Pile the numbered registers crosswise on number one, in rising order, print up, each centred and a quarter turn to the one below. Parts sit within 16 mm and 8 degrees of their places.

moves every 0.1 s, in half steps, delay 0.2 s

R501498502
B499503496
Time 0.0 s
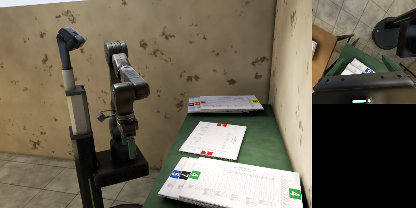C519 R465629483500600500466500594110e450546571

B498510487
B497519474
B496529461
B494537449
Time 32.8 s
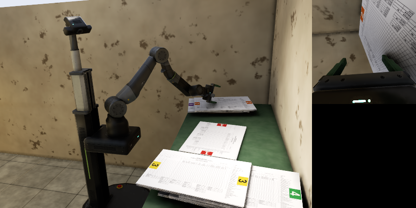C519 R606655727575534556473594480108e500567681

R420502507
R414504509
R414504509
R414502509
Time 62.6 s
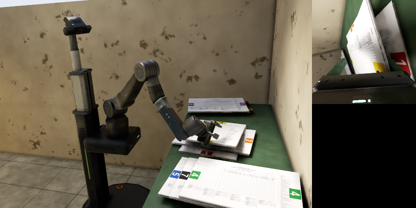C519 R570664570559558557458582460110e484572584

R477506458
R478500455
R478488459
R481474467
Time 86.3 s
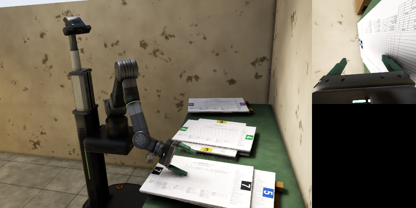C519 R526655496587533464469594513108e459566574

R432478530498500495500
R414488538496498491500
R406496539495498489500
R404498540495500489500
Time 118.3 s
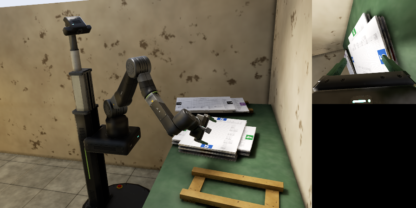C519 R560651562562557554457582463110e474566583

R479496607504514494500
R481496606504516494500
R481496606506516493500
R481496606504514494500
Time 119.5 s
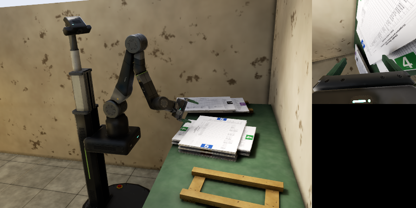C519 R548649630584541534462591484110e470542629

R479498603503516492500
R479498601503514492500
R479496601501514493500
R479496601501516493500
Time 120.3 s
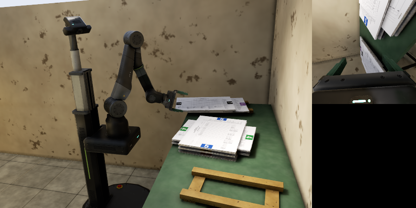C519 R539648676594530515471595495110e463540668

R476498600502514495500
R476500600501514493500
R476500600501514493500
R476498600501512493500
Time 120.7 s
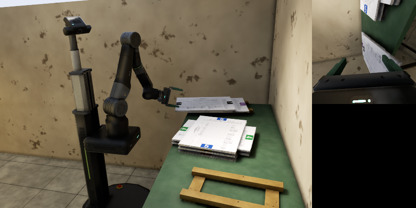C519 R534648698597525505475597499110e457542681

R475498598501512493500
R477500597499514494500
R478504595499512494500
R484516573499510494500
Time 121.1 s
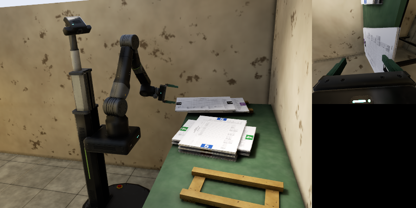C519 R529648720598519495481598501110e454547695

R490526546500506496500
R496520521
hold
hold
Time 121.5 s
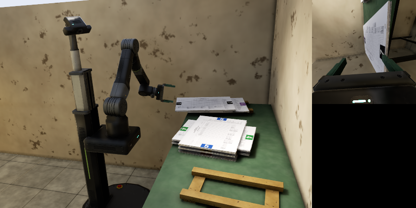C519 R526652735598516488484599502110e453554708

R499500498500500500500
hold
R499512498499500498500
R499534498500500496500
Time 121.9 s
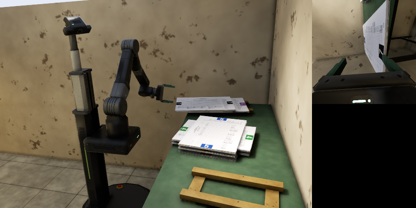C519 R526652735598516488485599502110e453555710

R508548499499500494500
R523542497499500494500
R544526492500500496500
R567512488
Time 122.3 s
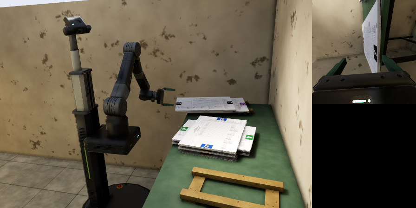C519 R527660735599512488488599501110e455561716

R578502488
R576500489
R565498489
R551498493
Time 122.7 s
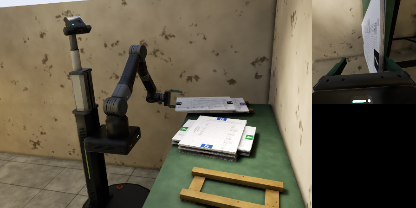C519 R541662733599511488489599501110e464566717

R533498495
R514498496
hold
hold
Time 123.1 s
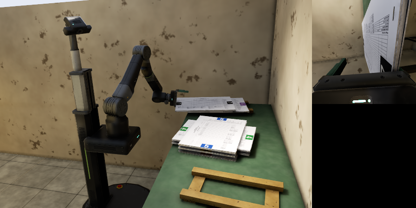C519 R551662732599511488489599502110e471567714

R499498498499500498460
R499500498499500498460
R499500498500500500460
hold
R501498497500500500460
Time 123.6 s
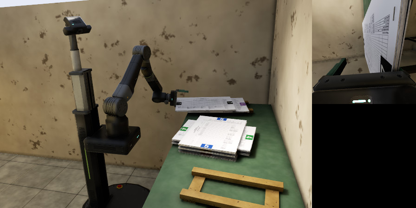C519 R551662732599510488490599501100e471567714

R501496497500500500460
R499496498500500500460
R499498498501500502460
R499498498501500502476
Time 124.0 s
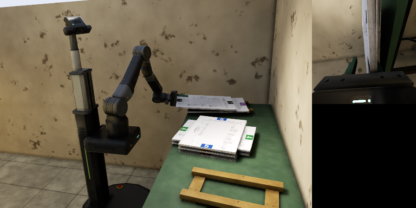C519 R551662732599510488490600501031e471568715

hold
R499492498
R499472498
R499448498500500500500
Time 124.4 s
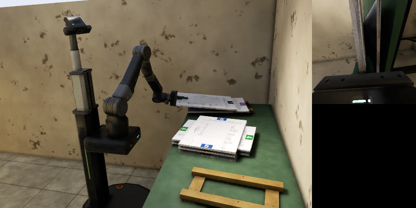C519 R551662732599511488489599501010e471567714

R499434498499500498500
R499436498
R499454498500500489500
hold
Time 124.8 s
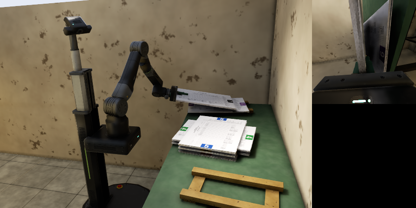C519 R551653732598517488483598502010e468559707

hold
hold
R496490476
R495490448499502487500
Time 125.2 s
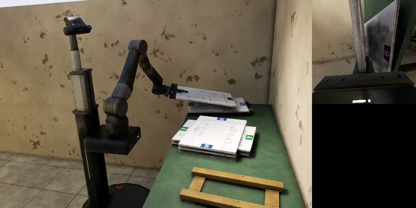C519 R551650732598517488483599502010e466556704

R493492418
R492494401498506490500
R491492390497508488500
R492492388497508488500
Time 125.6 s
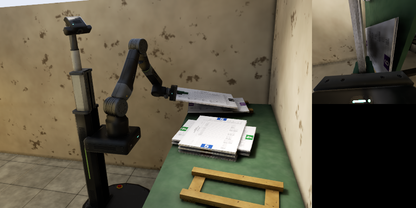C519 R550650719598516488484599502010e466554701

R491494390498506490500
R489494389499506492500
R491492388498506490500
R491492388497506488500
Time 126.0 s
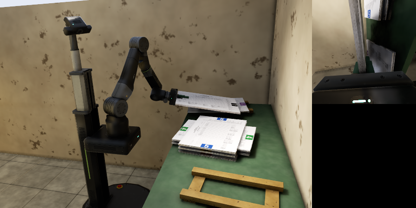C519 R549650695598515485485599502010e469551692

R491494388498508490500
R491492388
R491492388498506490500
R491492388497508488500
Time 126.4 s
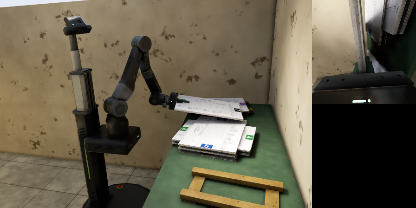C519 R547651671597515482485599503010e473549684

R491492388
R491492388498508490500
R489492389
R489492389498508490500
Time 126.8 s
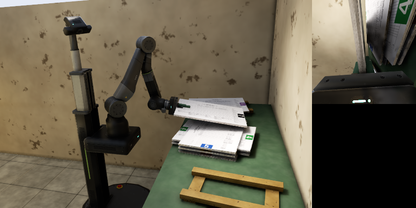C519 R545651647597515480486599503010e481549672

R489492389498508490500
R486492388
R487490390498508490500
R487490390497508488500
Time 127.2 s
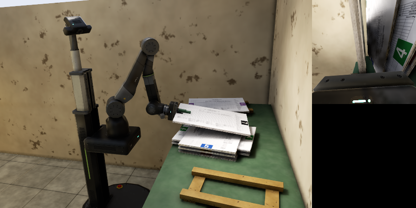C519 R543651623596515476485599504010e487550655

R486490388495508489500
R485492391495508489500
R484492389498508490500
R485490391497508488500
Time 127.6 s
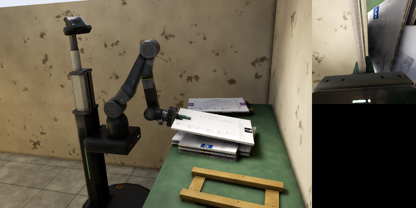C519 R540651599595515474485599504010e488551633

R485492391
R485492391495508489500
R486492393
R486490393495508489500
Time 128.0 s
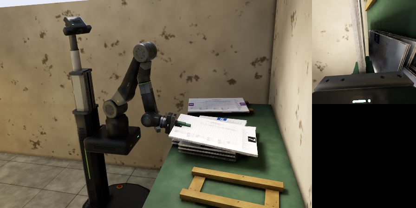C519 R537651575595515471486599505010e482552613

R486490393497508488500
R486490393
R485490395495506489500
R484490393
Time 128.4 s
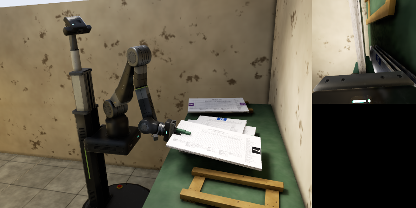C519 R534651548593515467486599506010e472556596

R486492393495506489500
R487490395495506489500
R487490395495508489500
R487490396
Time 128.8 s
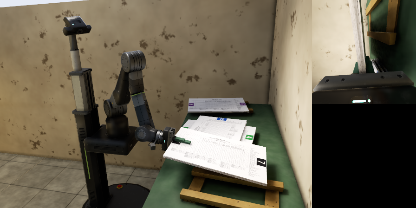C519 R531652527592515465486599506010e467559587

R488496403495504489500
R490506413
R494528441495504489500
R498548470
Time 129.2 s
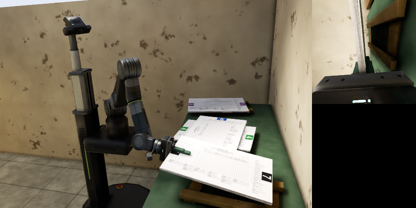C519 R528653505591515462486599506010e463566576

R500550491
R500538500496500491500
R500518504
hold
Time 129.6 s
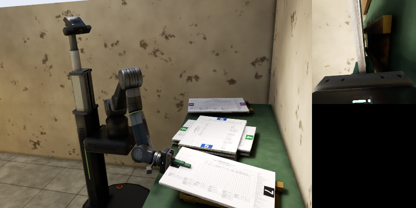C519 R527663498591513461488599505010e464576567

hold
hold
R501498502500500500540
R501498502500500500540
R501498502500500500540
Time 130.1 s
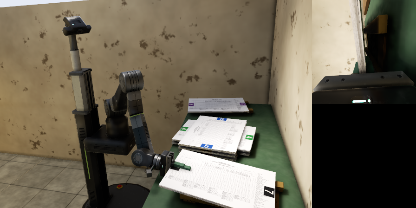C519 R527665498591511460490599504010e465579565

R501498502500500500540
R499496503500500500540
R499496503501500502540
R499496503501500502540
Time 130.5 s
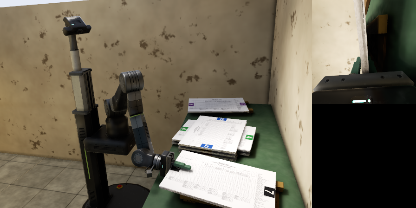C519 R527665498591510460491599504029e465580565

R499496503501500502540
R499498503500500500540
R497496503500500500540
R497496503501500502529
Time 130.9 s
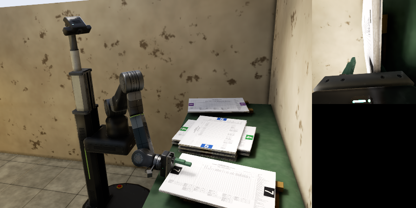C519 R527665498591510460490599504059e465580565

hold
hold
hold
R493500505
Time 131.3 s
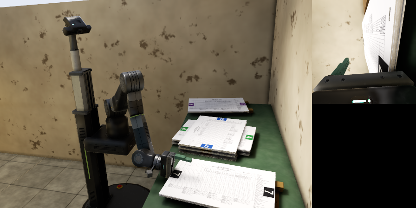C519 R528665498591510460491600504102e466580565

R473500512
R449500522
R425498533
R415498539
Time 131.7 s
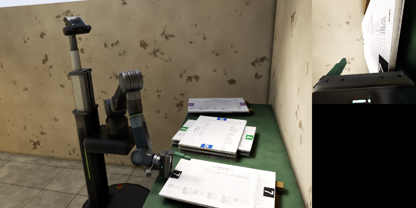C519 R525665499591511460490599505110e464579565

R420494537
R435486531
R458468518
R480456509
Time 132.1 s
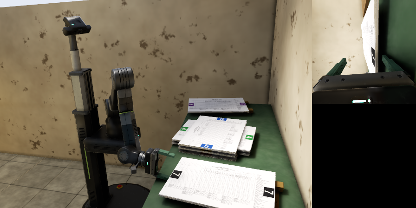C519 R508665506591511460490599505110e454575565

R495468504
hold
hold
hold
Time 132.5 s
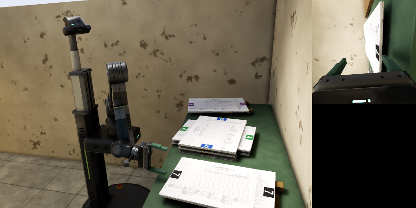C519 R503658509591511460490599504110e449569568

R500468504
R502442510
R511446535500498500500
R520466561
